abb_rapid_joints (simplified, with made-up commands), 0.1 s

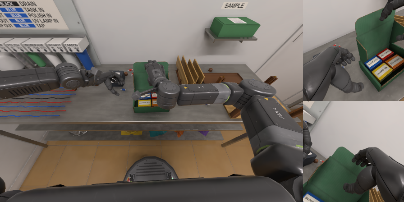R joints 78 30 -86 126 0 -84 84, 502 -10 241, 65 13 -75, 73 15 66, 63, tips 15 8 124, 21 86 125, 4 86 125, -13 87 121, -28 89 109. L joints 113 59 -121 115 74 -27 61, 482 149 181, -2 -45 -89, -97 24 -9, 64, tips 15 -7 125, 21 -86 125, 4 -86 125, -13 -87 122, -27 -88 109. Torso joints 291. Base. Head -3 50. Camera 88 -2 574, 60 -3 -80, -5 -100 0
T_ROB_R: MoveAbsJ [77.5,30.0,-85.5,125.8,-0.1,-84.1,83.6], v10, fine, tool0;
T_ROB_R: g_MoveTo 62.6;
T_ROB_R: Set_thumb [15.4,8.0,124.4];
T_ROB_R: Set_index [20.8,85.6,125.4];
T_ROB_R: Set_middle [3.8,85.6,125.5];
T_ROB_R: Set_ring [-13.0,86.8,121.3];
T_ROB_R: Set_little [-27.8,88.6,109.4];
T_ROB_L: MoveAbsJ [112.6,58.6,-121.0,115.3,74.0,-26.6,61.2], v10, fine, tool0;
T_ROB_L: g_MoveTo 64.1;
T_ROB_L: Set_thumb [14.8,-7.1,124.6];
T_ROB_L: Set_index [21.1,-86.5,125.2];
T_ROB_L: Set_middle [4.1,-86.1,125.4];
T_ROB_L: Set_ring [-12.8,-86.9,122.0];
T_ROB_L: Set_little [-27.3,-88.1,108.9];
Set_torso [291.4];
Set_base [0.0,0.0,0.0];
Set_head [-2.7,50.4];

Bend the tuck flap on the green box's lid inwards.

T_ROB_R: MoveAbsJ [77.6,28.6,-86.3,123.6,-3.6,-83.0,84.7], v100, fine, tool0;
T_ROB_R: g_MoveTo 62.9;
T_ROB_R: Set_thumb [15.5,8.6,124.3];
T_ROB_R: Set_index [20.7,85.1,125.4];
T_ROB_R: Set_middle [3.9,85.2,125.5];
T_ROB_R: Set_ring [-12.9,86.3,121.3];
T_ROB_R: Set_little [-28.0,89.2,109.5];
T_ROB_L: MoveAbsJ [104.4,58.5,-117.6,114.0,63.7,-23.2,76.8], v400, fine, tool0;
T_ROB_L: g_MoveTo 65.1;
T_ROB_L: Set_thumb [14.8,-6.8,124.6];
T_ROB_L: Set_index [21.1,-85.9,125.2];
T_ROB_L: Set_middle [4.1,-86.2,125.4];
T_ROB_L: Set_ring [-12.7,-86.3,122.0];
T_ROB_L: Set_little [-27.3,-89.1,108.9];
Set_torso [293.7];
Set_base [0.0,-0.1,0.0];
Set_head [-2.7,50.3];
